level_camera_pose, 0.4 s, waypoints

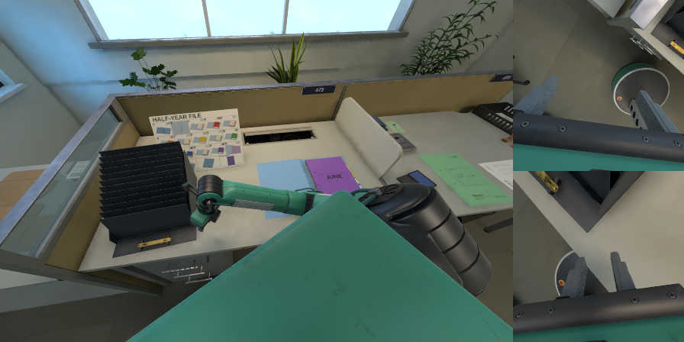R -192 613 257, -28 96 -8, 38 19 91, 34. L -683 288 -23, 0 100 0, 83 0 56, 110. Base. Head -34 50. Camera 721, 0 77 64, 100 0 0
R452653314472596492538519591034 L329572244500600500583500556110 B500500500 E500500

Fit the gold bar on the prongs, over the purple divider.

R418652305491599494499506600034
